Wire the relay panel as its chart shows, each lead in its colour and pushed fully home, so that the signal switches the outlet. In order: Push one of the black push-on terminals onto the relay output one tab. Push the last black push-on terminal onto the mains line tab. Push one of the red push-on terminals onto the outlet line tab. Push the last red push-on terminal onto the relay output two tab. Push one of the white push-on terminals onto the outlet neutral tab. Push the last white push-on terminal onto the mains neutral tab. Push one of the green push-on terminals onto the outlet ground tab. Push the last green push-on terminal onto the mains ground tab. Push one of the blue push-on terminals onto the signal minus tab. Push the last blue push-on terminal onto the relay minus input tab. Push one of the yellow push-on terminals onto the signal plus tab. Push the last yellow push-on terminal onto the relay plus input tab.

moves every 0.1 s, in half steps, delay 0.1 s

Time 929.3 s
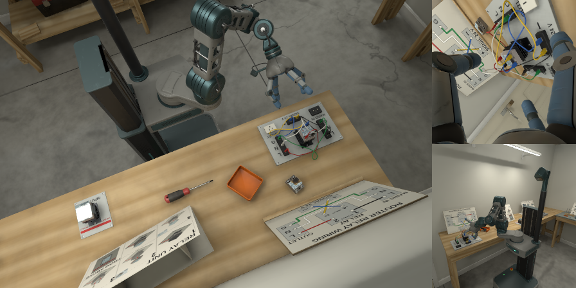C568 R552739393538559429584510553100t500440658i606500651m500559658r378500640e484664417

R482472509519500508500i512500490
R480470511521500507500i506500495
R479468509521500507500
R480468511521500507500
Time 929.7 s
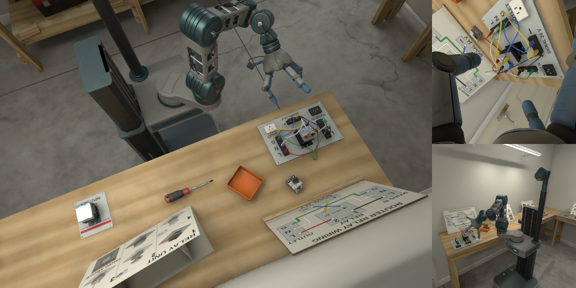C568 R548734395535571439584506554100t500440658i623500639m500559658r376500638e477662409

R480470511522502508500
R480472511522502508500
R482474509518500506500
R485476507515500506500
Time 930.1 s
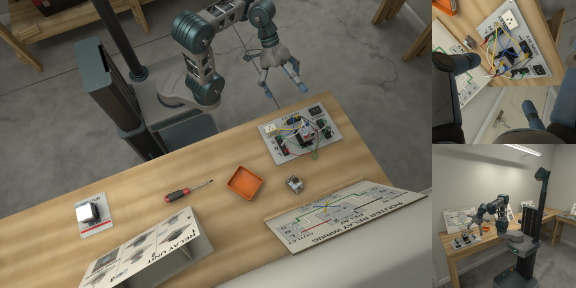C568 R543728398531581450584502555100t500440658i624500638m500559658r376500638e471662402

R488480507514500504500
R491486505511500504500
R494492502
R498496501501502502500
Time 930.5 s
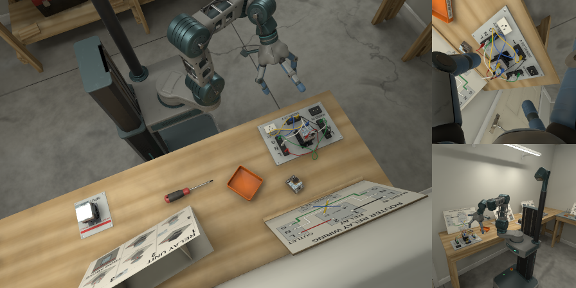C568 R541724399528586458583500555100t500440658i624500638m500559658r376500638e468662400

hold
hold
hold
hold
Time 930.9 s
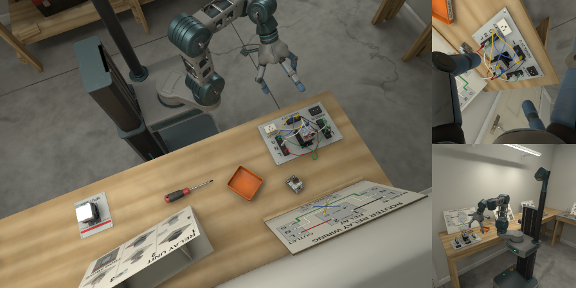C568 R541724399527586458584500554100t500440658i624500638m500559658r376500638e468662400

hold
hold
hold
hold
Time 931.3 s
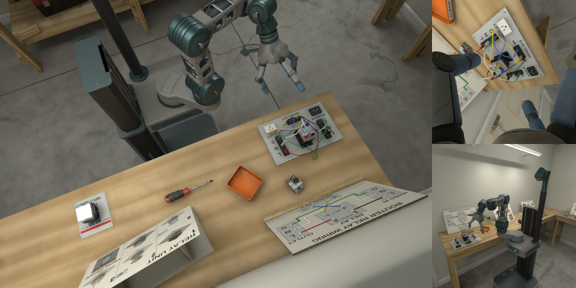C568 R541724399527586458584500554100t500440658i624500638m500559658r376500638e468662400

hold
hold
hold
hold
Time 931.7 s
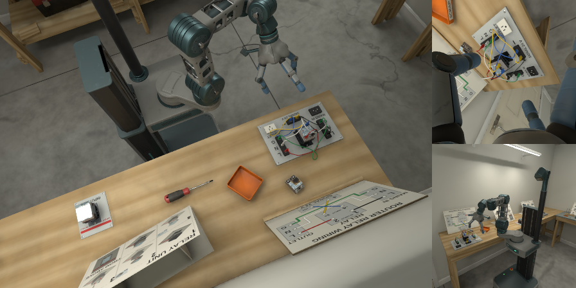C568 R541724399527586458584500554100t500440658i624500638m500559658r376500638e468662400

done
